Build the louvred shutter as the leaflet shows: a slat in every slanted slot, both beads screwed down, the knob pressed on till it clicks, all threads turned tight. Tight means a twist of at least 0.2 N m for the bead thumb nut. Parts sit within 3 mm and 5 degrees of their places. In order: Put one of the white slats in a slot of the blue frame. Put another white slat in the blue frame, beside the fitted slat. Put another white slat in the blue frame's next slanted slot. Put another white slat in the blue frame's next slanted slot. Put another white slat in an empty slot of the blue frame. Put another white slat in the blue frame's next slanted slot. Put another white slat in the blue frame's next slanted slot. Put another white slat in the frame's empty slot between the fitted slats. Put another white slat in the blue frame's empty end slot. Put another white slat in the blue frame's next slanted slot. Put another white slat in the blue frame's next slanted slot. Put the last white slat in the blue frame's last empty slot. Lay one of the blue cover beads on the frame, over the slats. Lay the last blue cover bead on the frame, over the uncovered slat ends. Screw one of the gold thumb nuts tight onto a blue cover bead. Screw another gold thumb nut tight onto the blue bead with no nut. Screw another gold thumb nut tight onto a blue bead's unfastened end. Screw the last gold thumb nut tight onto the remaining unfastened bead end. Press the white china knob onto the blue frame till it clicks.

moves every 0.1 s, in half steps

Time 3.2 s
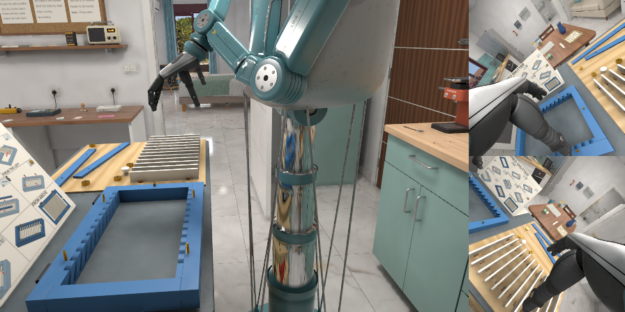C520 R458542563500600500404500473096t515488623i521606624m504606625e505440612 L460546479500600500596500527096t515512623i521394624m504394625e525527432

hold
Le491496492
Le479490480
Le472488474
hold
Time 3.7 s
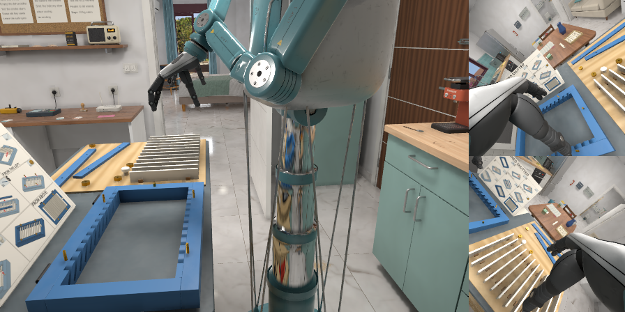C520 R458542563500600500404500473096t515488623i521606624m504606625e505440612 L460546479500600500596500527096t515512623i521394624m504394625e522526428

hold
hold
B500499499
B500496494
B501490484
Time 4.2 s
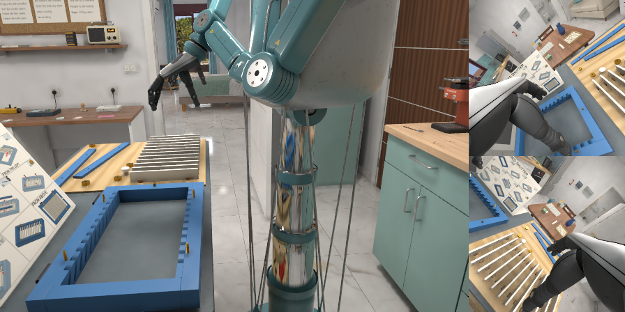C520 R458542565500600500403500474096t515488623i521606624m504606625e506440613 L460546481500600500597500526096t515512623i521394624m504394625e520526429

B502483473
B502477462
B501471453
B501465445
B502461438
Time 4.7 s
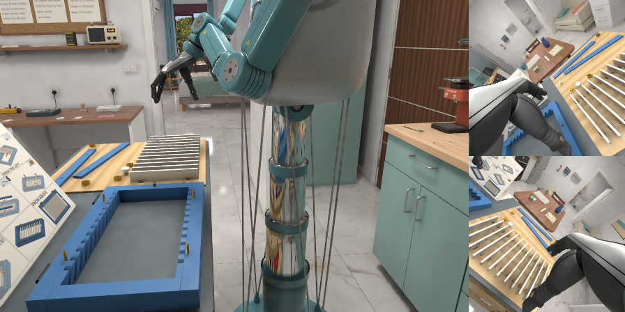C520 R469542594500600500400500492096t515488623i521606624m504606625e522440631 L456546511500600500600500508096t515512623i521394624m504394625e508526447

B502458432
B502455427
B501453424
B501452423
B501452424
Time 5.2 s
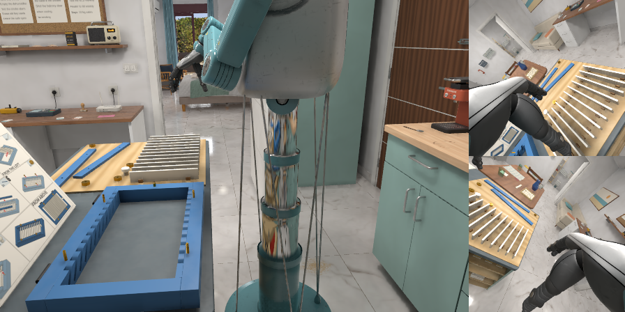C520 R498542637500600500402500520096t515488623i521606624m504606625e558440657 L461546561500600500598500479096t515512623i521394624m504394625e493526484

B501454426
B502456429
B502459433
B502463439
B501467447
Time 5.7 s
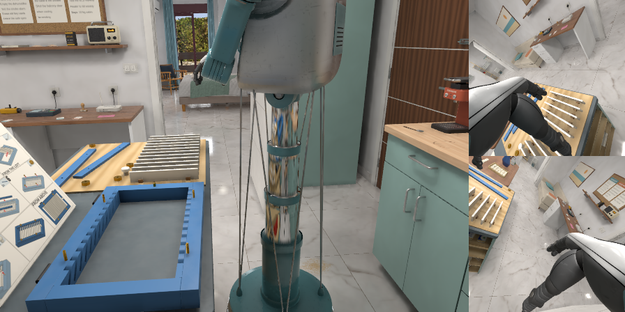C520 R533542667500600500411500545096t515488623i521606624m504606625e598440671 L478546603500600500589500455096t515512623i521394624m504394625e488526522

B501472456
B501479465
B501485475
B501492486
hold
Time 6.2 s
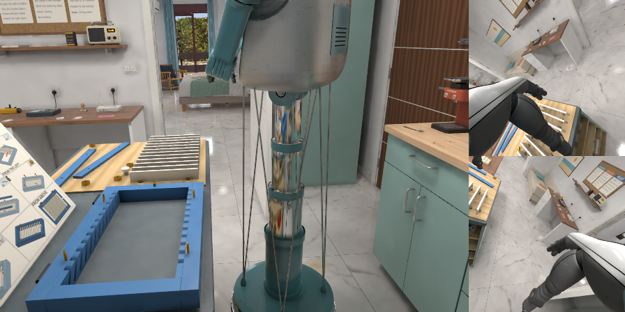C520 R549542676500600500416500554096t515488623i521606624m504606625e617440674 L488546618500600500584500446096t515512623i521394624m504394625e490526539

hold
hold
hold
hold
hold
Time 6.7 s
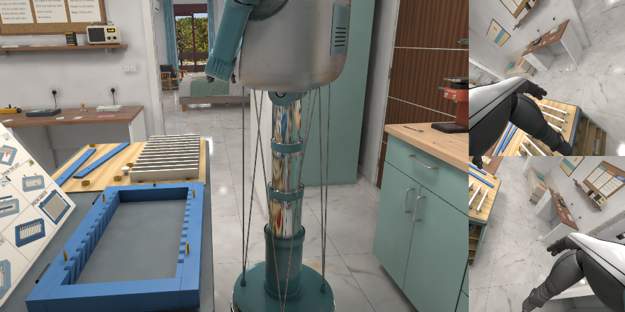C520 R548542676500600500416500554096t515488623i521606624m504606625e617440674 L487546618500600500584500446096t515512623i521394624m504394625e490526539

hold
hold
L483488484500506500500t500496501i500504501m500504500e464492485
L464476467500514500500t500490501i500510501m500510500e439488468
L443464448500522500500t500489501i500512501m500512500e429488446
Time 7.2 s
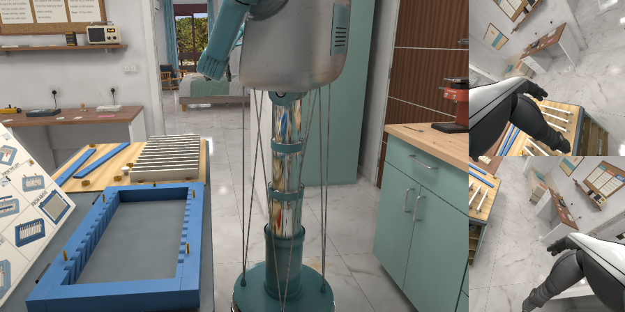C520 R548542676500600500416500554096t515488623i521606624m504606625e617440674 L483543613500600500580500441089t515505624i521402626m504400625e484524535

L429456435500526500500t500488500i500512500m500512500e432486432
L424450428500528500500t500488500i500511500m500512500e434480422
L424450428500528500500t500488500i500511500m500512500e436474420
L426450429498528500500t500487500i500511500m500512500
L429450427498528500500t500488500i500511500m500512500
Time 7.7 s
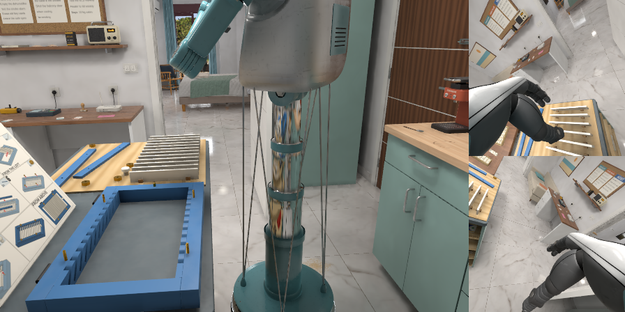C520 R548542676500600500416500554096t515488623i521606624m504606625e617440674 L463530594500600500562500422053t515487624i521419626m504419625e466519515

L431450424500528500500t500489500i500512500m500512500
L436450420500526500500t500491500i500512500m500512500
L441448415500526500500t500491500i500513500m500512500
L447448414498524498500t500490500i500508500m500511500
L454450412498524498500t500490500i500506500m500505500
